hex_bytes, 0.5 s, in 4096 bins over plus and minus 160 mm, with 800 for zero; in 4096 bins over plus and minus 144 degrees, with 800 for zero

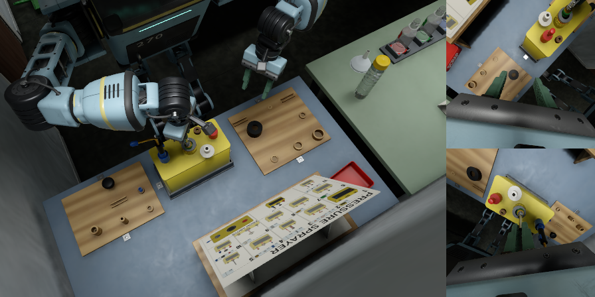R -109 814 406, -1 100 9, -28 9 -96, 7. L 92 828 555, -18 94 -29, -86 0 51, 56. Base. Camera 1141, 0 92 40, 100 0 0

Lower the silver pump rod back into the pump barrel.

7B97605EC7D6811800EF08008008008008008007DF800800800
